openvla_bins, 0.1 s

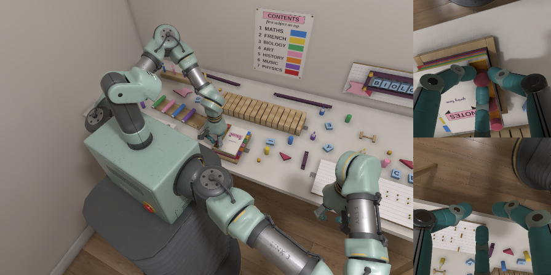R 364 224 784, 10 63 77, -73 -48 49, 30, tips 0 -23 146, 20 12 147, -20 11 146. L 47 17 1181, 10 63 77, -97 -10 21, 18, tips 0 17 147, 15 -8 147, -15 -8 147. Base. Camera 996, -10 -63 -77

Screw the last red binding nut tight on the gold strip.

128 128 128 128 128 128 53 128 128 128 128 128 128 128 128 128 128 128 128 124 102 96 38 128 129 128 129 127 128 127 127 128 128 128 128
